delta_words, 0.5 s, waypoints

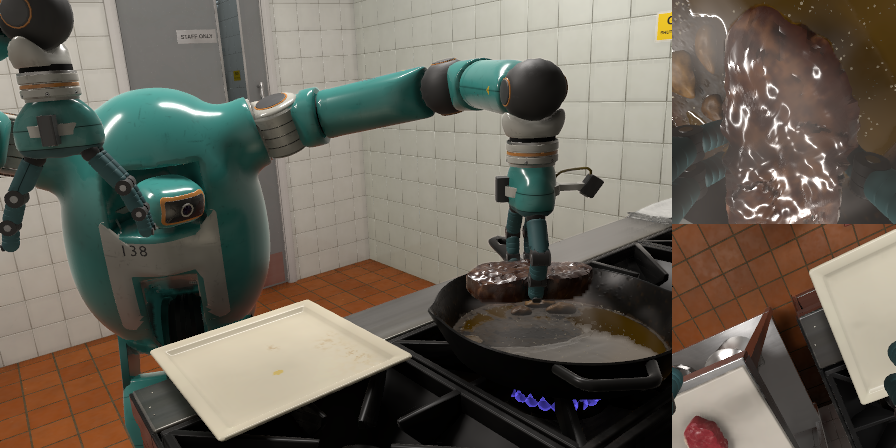R -307 147 605, 0 100 0, 98 0 21, 126, tips 0 -75 146, 12 74 147, -12 74 147. L 229 267 660, -1 100 -1, -13 -1 -99, 63, tips 0 41 145, 12 -39 147, -12 -39 147. Camera 1266, -2 26 97, 100 8 0

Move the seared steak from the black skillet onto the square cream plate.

R down 2 tipaway 0 L left 9 up 27 tipaway 0 close 16t500489499i500510499m500510499
